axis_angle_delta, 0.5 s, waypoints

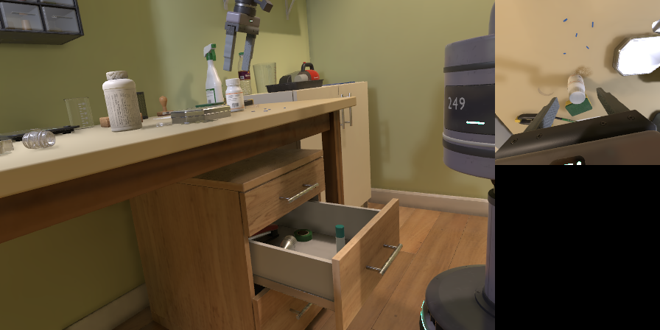R 568 -415 581, 24 -19 -95, 61 79 0, 87. Camera 646 620 504, -7 -97 -21, -99 10 -11

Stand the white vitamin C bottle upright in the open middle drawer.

position: 0.3 -0.4 -1.7; rotation: -0.60 -0.80 -0.06 0.3
